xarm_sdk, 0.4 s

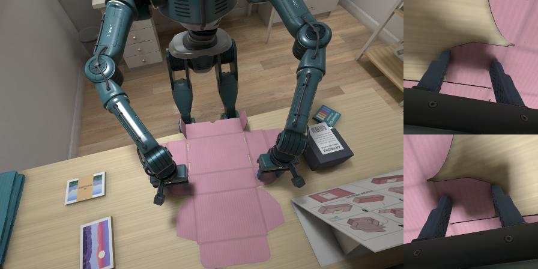R 610 -177 15, 9 6 -99, -3 -100 -7, 56. L 617 148 16, 8 -8 -99, -2 -100 8, 56. Base. Camera 814 -71 697, -51 1 -86, 14 99 -7
right.set_servo_cartesian([609.8, -176.8, 15.2, -176.2, -5.2, -2.2])
right.set_gripper_position(434)
left.set_servo_cartesian([617.4, 147.9, 15.6, 175.3, -4.4, -0.7])
left.set_gripper_position(436)
base.move(0.0, 0.0, 0.0)

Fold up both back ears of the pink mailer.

right.set_servo_cartesian([610.2, -168.7, 23.3, -171.5, -5.1, -2.5])
right.set_gripper_position(421)
left.set_servo_cartesian([617.0, 139.9, 24.3, 170.6, -4.4, -0.6])
left.set_gripper_position(424)
base.move(0.0, 0.1, 0.0)
